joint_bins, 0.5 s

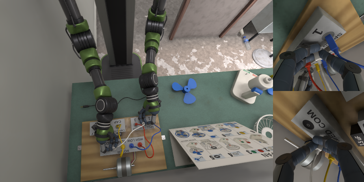R joints -15 20 72 128 38 88, 754 -93 61, 59 16 -79, -69 60 -39, 0, tips 0 -10 143, 12 -3 143, -12 14 147. L joints -15 3 94 143 36 76, 652 92 59, 57 -30 -77, 76 56 34, 2, tips 0 9 143, 12 -5 144, -12 -14 147. Torso joints 613. Base. Camera 718 -8 776, -33 10 -94, 13 99 6

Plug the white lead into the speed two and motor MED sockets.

128 128 128 128 128 128 40 128 122 130 128 142 131 128 134 128 128 128 128 128 128 128 56 128 135 129 128 123 129 128 126 128 128 128 128 128
